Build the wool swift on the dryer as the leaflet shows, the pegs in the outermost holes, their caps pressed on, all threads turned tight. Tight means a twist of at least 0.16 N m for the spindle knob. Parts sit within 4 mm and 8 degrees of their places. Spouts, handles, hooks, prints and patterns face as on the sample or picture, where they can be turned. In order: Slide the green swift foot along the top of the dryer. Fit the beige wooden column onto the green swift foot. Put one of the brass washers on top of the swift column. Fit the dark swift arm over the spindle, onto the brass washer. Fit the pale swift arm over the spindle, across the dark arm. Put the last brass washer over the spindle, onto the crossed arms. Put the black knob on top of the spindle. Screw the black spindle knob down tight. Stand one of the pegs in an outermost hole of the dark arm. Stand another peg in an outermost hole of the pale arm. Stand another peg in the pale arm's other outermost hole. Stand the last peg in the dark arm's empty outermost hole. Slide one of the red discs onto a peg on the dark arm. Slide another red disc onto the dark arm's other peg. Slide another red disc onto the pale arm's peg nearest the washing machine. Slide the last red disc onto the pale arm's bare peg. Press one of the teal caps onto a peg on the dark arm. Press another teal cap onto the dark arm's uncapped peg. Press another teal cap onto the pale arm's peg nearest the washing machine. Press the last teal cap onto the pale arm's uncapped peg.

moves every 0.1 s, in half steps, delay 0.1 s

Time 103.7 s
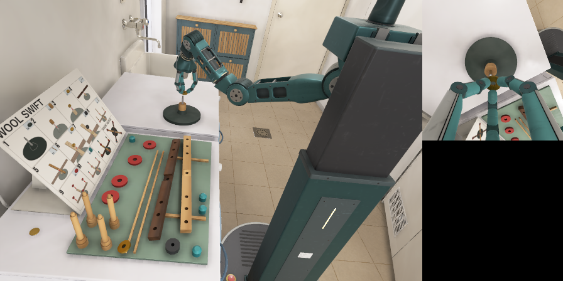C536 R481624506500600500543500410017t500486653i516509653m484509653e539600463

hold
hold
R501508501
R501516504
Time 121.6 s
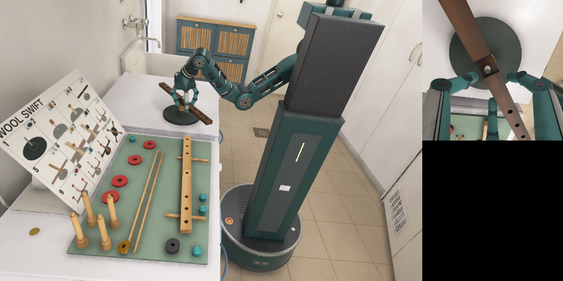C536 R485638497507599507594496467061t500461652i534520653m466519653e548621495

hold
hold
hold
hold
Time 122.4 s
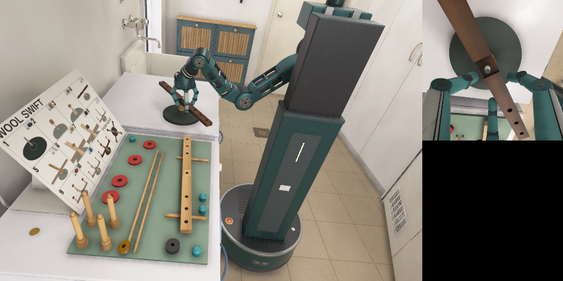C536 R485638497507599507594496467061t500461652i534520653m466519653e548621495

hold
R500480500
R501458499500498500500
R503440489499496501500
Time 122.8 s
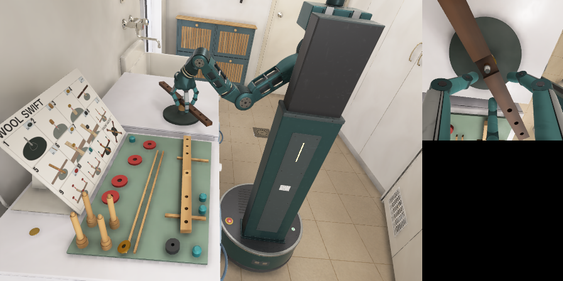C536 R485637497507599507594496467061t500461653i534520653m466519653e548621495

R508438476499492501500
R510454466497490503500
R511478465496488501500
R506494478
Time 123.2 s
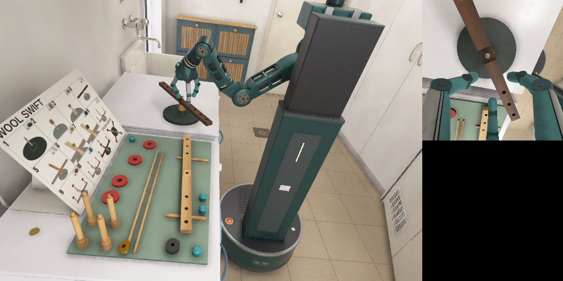C536 R486626493505600506596497472061t500461653i534520653m466519653e544616493

R503498492
R500500500500500500500
hold
R500500500 B499500500
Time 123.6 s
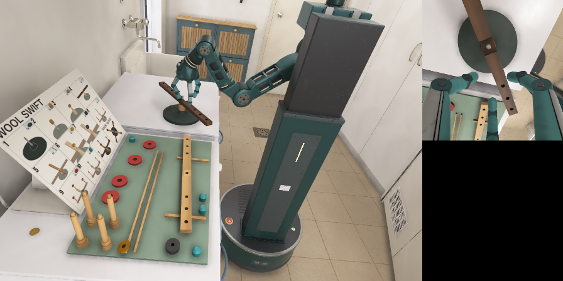C536 R487625490505600505597497475061t500461653i534520653m466519653e545616492

B492500502
B480500505
B465500510
B452499514
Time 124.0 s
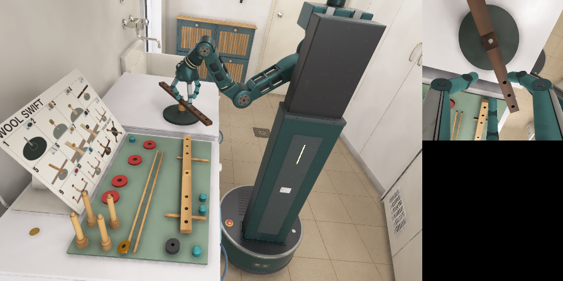C536 R487625485505600505597496475061t500461653i534520653m466519653e544616488

B442499517
B437499517
B436499517
B440499517
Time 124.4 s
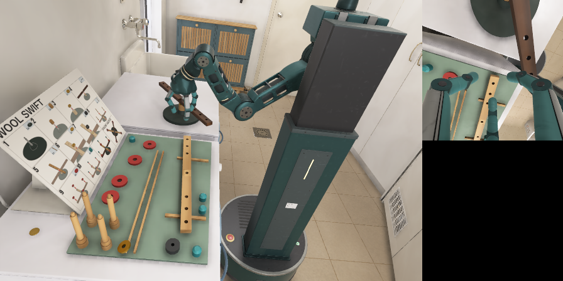C536 R486625455505600506598497480061t500461653i534520653m466519653e543616463

B447499514
B458499510
B472500507
B487500503
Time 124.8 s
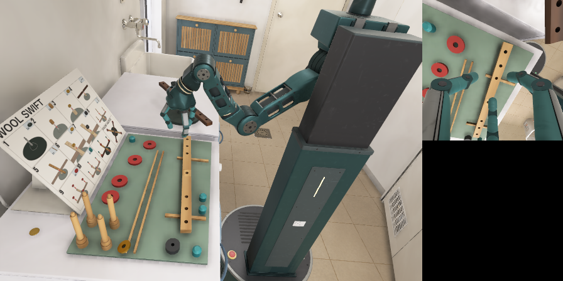C536 R486625428504600506599497484061t500461653i534520653m466519653e543616438

hold
hold
hold
hold
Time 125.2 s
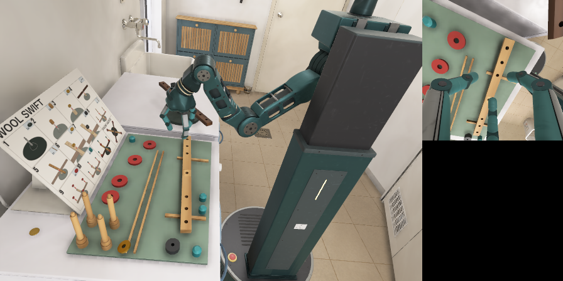C536 R486625428504600506599497484061t500461653i534520653m466519653e543616434

hold
R511514476499492501500
R524530455497484503500
R537542435493478504500
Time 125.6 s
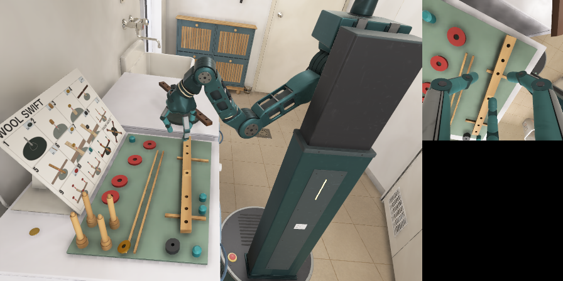C536 R487627425504600505599497488061t500461653i534520653m466519653e544617434

R545546425493474504500
R543540432493476504500
R536530450494482503500
R521516475
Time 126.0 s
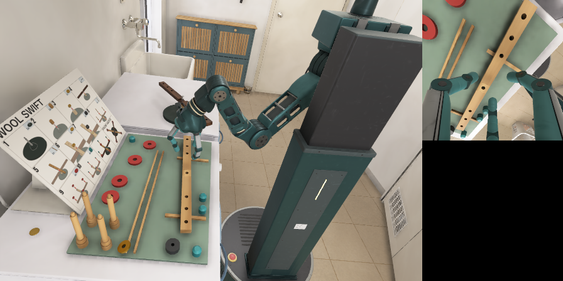C536 R495635411500600501600500504061t500461653i534520653m466519653e553625430

hold
hold
hold
hold
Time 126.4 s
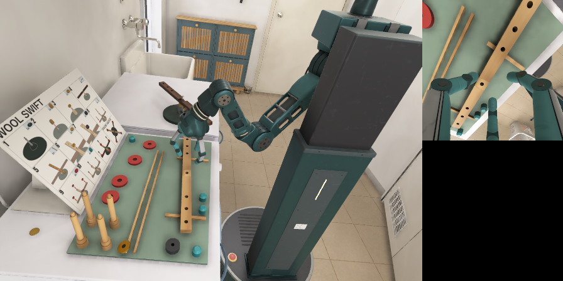C536 R497637409500600500600500506061t500461653i534520653m466519653e556627429

R499520501500498500500
R500540503
R500556503
R500558503t500503500i497498500m503498500
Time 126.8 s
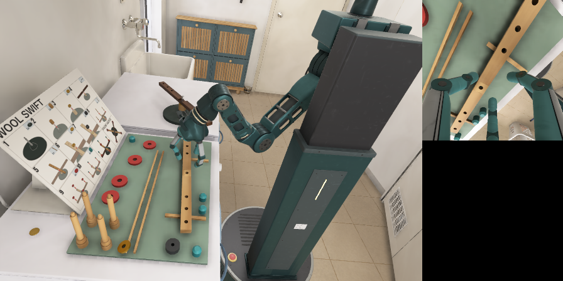C536 R497642409500600500600500507061t500461653i534520653m466519653e557629430

R501548501t500508500i492496500m508495500
R501532501t500512500i489494500m511494500
R500516500t500504499i495497498m506497498
Rt500513495i483490493m517490492
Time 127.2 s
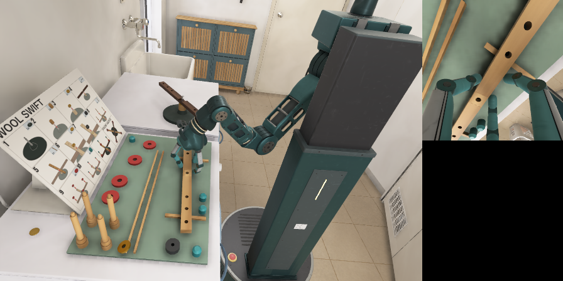C536 R497650409500600500600500507043t500470653i526515653m475515653e562633432

Rt500523489i472484483m528484482
Rt500531483i466480475m534480475
Rt500533482i473484481m528484481
Ri476486482m525486481
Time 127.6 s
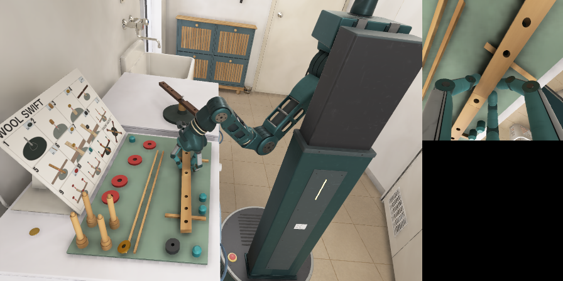C536 R497651409500600500600500507024t500466652i512507646m488507646e562633433

Rt500536482i481489486m520488485
Ri481489485m520489484
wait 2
R500482500i483490486m518490486
R497462506500502500500
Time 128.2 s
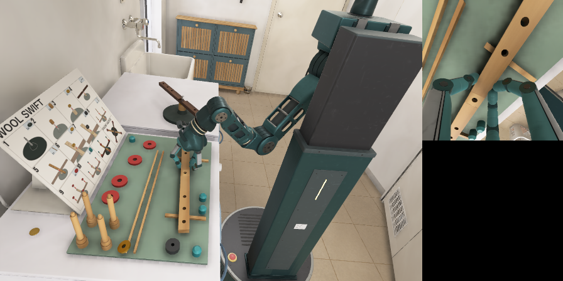C536 R497651409500600500600500507020t500464652i508505644m492505644e562633433

R486444529500510500500
R478436559500518500500
R472434578500524500500
R475436587500526500500
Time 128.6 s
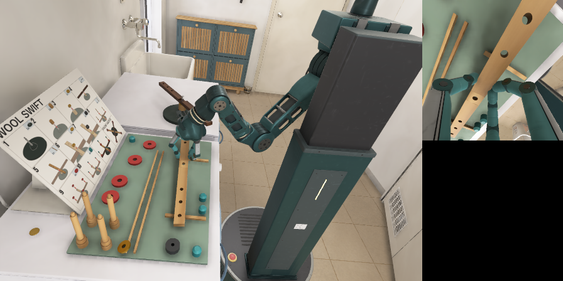C536 R495641415500600500600500501019t500463652i507504643m493504644e557629433

R477442593500528500500
R481450597500528500500
R487466603500530500500
R490480606500530500500
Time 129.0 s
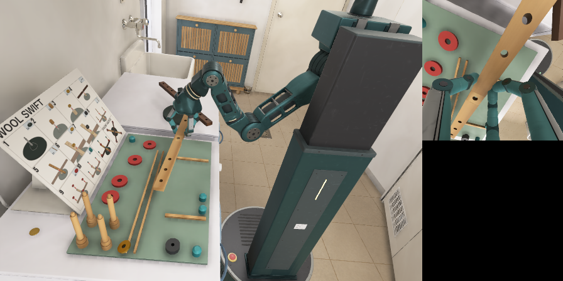C536 R490629434500600500598500481019t500463652i507504643m493504644e548623440

R492490609500532500500
R495494612500532500500
R502498610500532500500
R505498611501532501500
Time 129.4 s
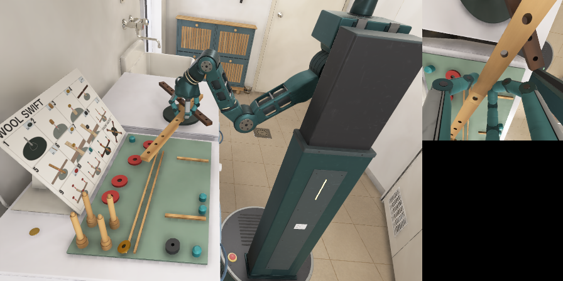C536 R488627456500600500592500460019t500463652i507504643m493504644e545621451

R508498611501532501500
R509498609500532500500
R508496611500532500500
R506492609500532500500
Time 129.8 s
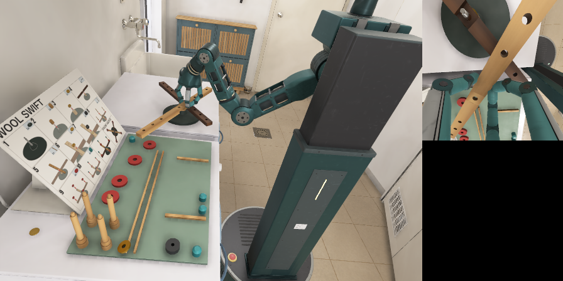C536 R490627479500600500580500440019t500463652i507504643m493504644e544621463

R504490609501530501500
R505490605501528501500
R507490589501524501500
R506492568500518500500
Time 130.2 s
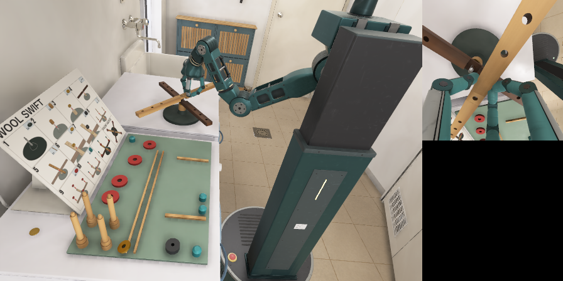C536 R491625501500600499565500424019t500463652i507504643m493504644e544617475

R504496537500510500500
hold
hold
R500498497
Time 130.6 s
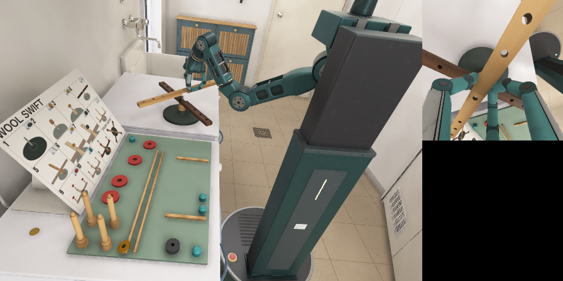C536 R492624510500600499559499419019t500463652i507504643m493504644e544615480

hold
R500498500
R500500500501500504500
R501502499501502513500
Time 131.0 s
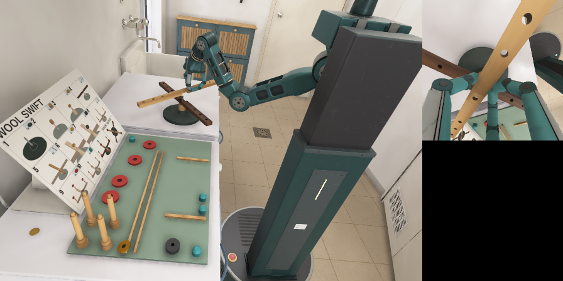C536 R492624510500600500559500419019t500463652i507504643m493504644e544615480

R504504496499502517500
R506500497498502518500
R504500499498500513500
hold
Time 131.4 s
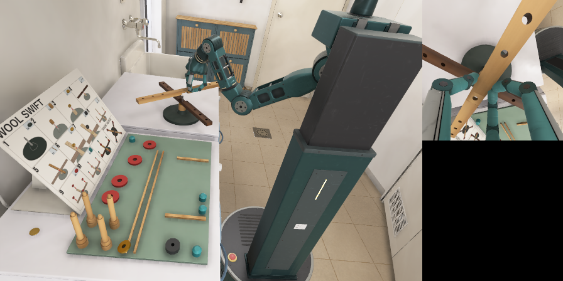C536 R492625510489599499557506418019t500463652i507504643m493504644e547619480

hold
hold
hold
R500508497
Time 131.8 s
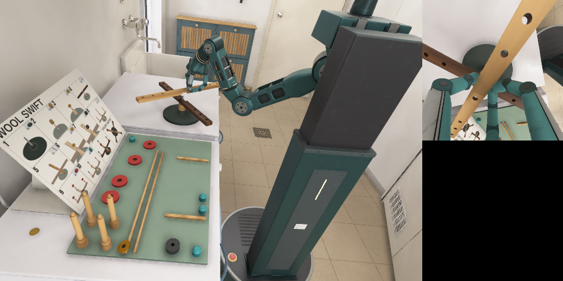C536 R492625509488599499558506419019t500463652i507504643m493504644e548620480

R500520497
R500526497
R500524500
R500526500
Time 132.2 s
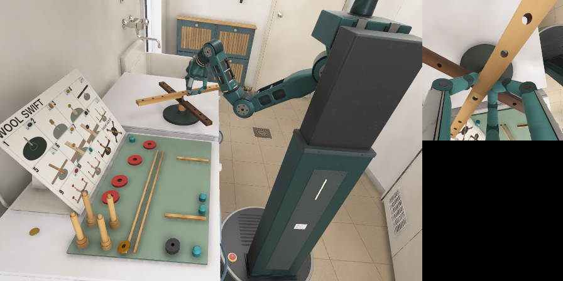C536 R492629509488599499558506419019t500463652i507504643m493504644e549622479

R500528500
R501522501
R500510503
R500502500499502501500
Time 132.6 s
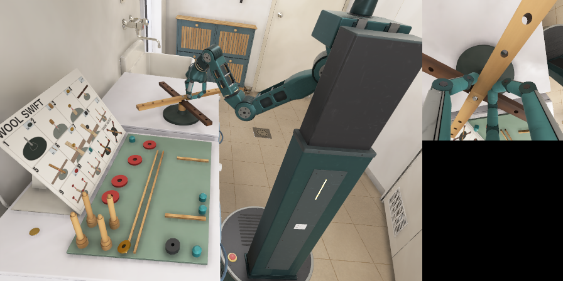C536 R492634509488599499558506419019t500463652i507504643m493504644e552624478

R499500496
R502500496
R506500500
R501500501
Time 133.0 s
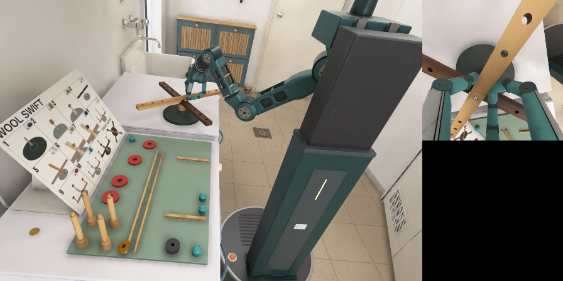C536 R492634509488599499557506418019t500463652i507504643m493504644e552625478

R496500501
R497500497
R502500496
R501500499
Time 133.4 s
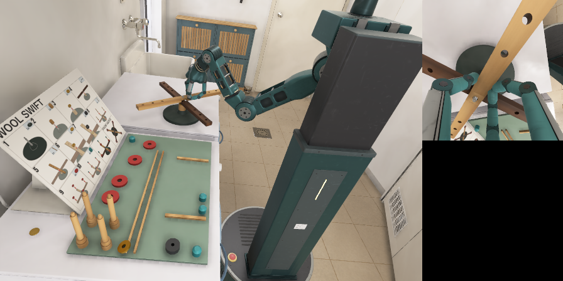C536 R492634509488599499557506418019t500463652i507504643m493504644e552625478

R500500503
R499500501
R497500497
R500500497
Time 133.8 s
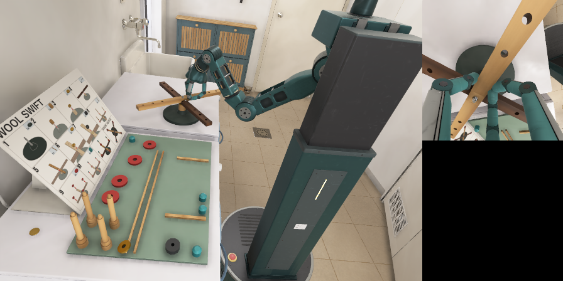C536 R492635509488599499557506418019t500463652i507504643m493504644e552625478

R501502499
R500504500
R500504500
hold
